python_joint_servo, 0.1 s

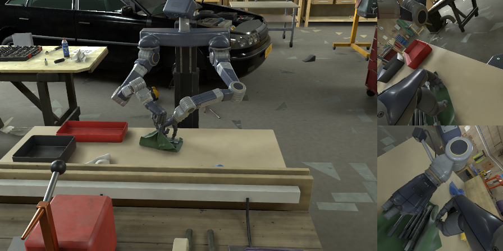R joints 31 55 -52 84 65 -82 -45, 555 -102 938, 18 -5 -98, 27 96 0, 0, tips 15 40 123, 16 54 124, 7 45 63, -11 43 56, -22 42 51. L joints 14 66 -84 68 99 -65 -63, 456 -63 837, 0 -2 -100, 31 95 -2, 30, tips 15 -24 124, 24 -69 125, 7 -69 125, -10 -40 66, -21 -39 59. Torso joints 561. Base. Camera 2239 151 1744, -90 -5 -43, -6 100 -1
right.servo_j([0.545, 0.964, -0.908, 1.463, 1.135, -1.434, -0.789])
right.gripper.move(0.000)
right.move_thumb(0.015, 0.040, 0.123)
right.move_index(0.016, 0.054, 0.124)
right.move_middle(0.007, 0.045, 0.063)
right.move_ring(-0.011, 0.043, 0.056)
right.move_little(-0.022, 0.042, 0.051)
left.servo_j([0.251, 1.145, -1.472, 1.191, 1.721, -1.141, -1.100])
left.gripper.move(0.030)
left.move_thumb(0.015, -0.024, 0.124)
left.move_index(0.024, -0.069, 0.125)
left.move_middle(0.007, -0.069, 0.125)
left.move_ring(-0.010, -0.040, 0.066)
left.move_little(-0.021, -0.039, 0.059)
torso.move(0.561)
base.move(0.000, 0.000, 0.000)

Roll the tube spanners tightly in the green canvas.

right.servo_j([0.545, 0.965, -0.908, 1.462, 1.136, -1.434, -0.790])
right.move_thumb(0.019, 0.064, 0.112)
right.move_index(0.021, 0.031, 0.112)
right.move_middle(0.007, 0.044, 0.064)
right.move_ring(-0.011, 0.043, 0.055)
left.servo_j([0.247, 1.136, -1.474, 1.183, 1.717, -1.135, -1.107])
left.gripper.move(0.031)
left.move_thumb(0.015, -0.024, 0.125)
left.move_middle(0.007, -0.070, 0.125)
left.move_little(-0.021, -0.039, 0.060)
